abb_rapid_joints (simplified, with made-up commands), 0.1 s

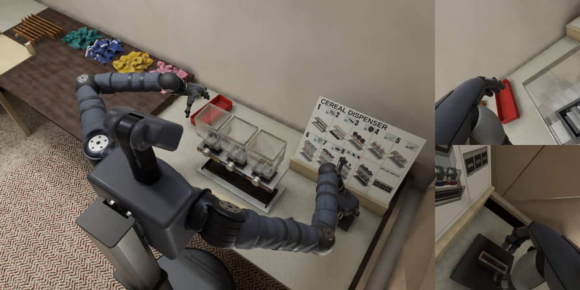R joints 45 46 -56 71 29 -94 114, 550 -478 72, 0 0 -100, -6 -100 0, 40, tips 15 20 124, 24 74 125, 6 74 125, -10 40 66, -22 39 60. L joints 92 59 -88 121 63 -72 64, 520 206 326, -2 -6 -100, -100 5 2, 96, tips 15 18 120, 21 -113 120, 4 -112 122, -13 -114 118, -28 -110 98. Torso joints 736. Base. Camera -247 -472 1337, 49 38 -78, 56 -83 -5
T_ROB_R: MoveAbsJ [45.0,46.2,-56.1,71.1,28.6,-93.9,113.9], v10, fine, tool0;
T_ROB_R: g_MoveTo 39.7;
T_ROB_R: Set_thumb [15.2,19.7,124.3];
T_ROB_R: Set_index [23.9,74.4,125.3];
T_ROB_R: Set_middle [6.3,74.3,125.2];
T_ROB_R: Set_ring [-9.9,40.3,66.0];
T_ROB_R: Set_little [-21.7,39.2,59.6];
T_ROB_L: MoveAbsJ [92.4,59.5,-87.9,120.7,63.3,-72.4,63.7], v10, fine, tool0;
T_ROB_L: g_MoveTo 96.0;
T_ROB_L: Set_thumb [15.2,18.3,119.7];
T_ROB_L: Set_index [20.6,-112.5,120.5];
T_ROB_L: Set_middle [3.7,-112.5,121.7];
T_ROB_L: Set_ring [-12.9,-113.7,117.7];
T_ROB_L: Set_little [-28.0,-110.3,97.8];
Set_torso [735.6];
Set_base [0.0,0.0,0.0];

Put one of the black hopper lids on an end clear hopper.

T_ROB_R: MoveAbsJ [44.4,45.2,-56.3,69.2,27.9,-92.3,114.1], v80, fine, tool0;
T_ROB_R: g_MoveTo 29.9;
T_ROB_R: Set_thumb [15.2,24.7,124.3];
T_ROB_R: Set_index [23.9,69.4,125.3];
T_ROB_R: Set_middle [6.3,69.3,125.2];
T_ROB_R: Set_ring [-9.9,40.3,66.1];
T_ROB_R: Set_little [-21.3,39.2,58.9];
T_ROB_L: Set_thumb [15.0,18.3,119.6];
T_ROB_L: Set_middle [3.7,-112.5,121.6];
T_ROB_L: Set_little [-27.6,-110.5,97.7];
